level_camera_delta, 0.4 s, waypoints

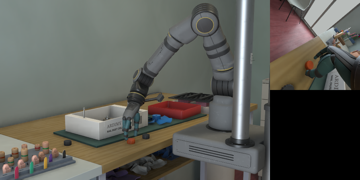R -17 357 1255, 0 100 0, -54 0 -84, 29, tips 13 10 105, 12 68 105, 6 37 57. Base. Camera 385, 0 15 99, 100 1 0

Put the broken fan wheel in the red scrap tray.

R467432558500512500509t500495500i500506500m499500505
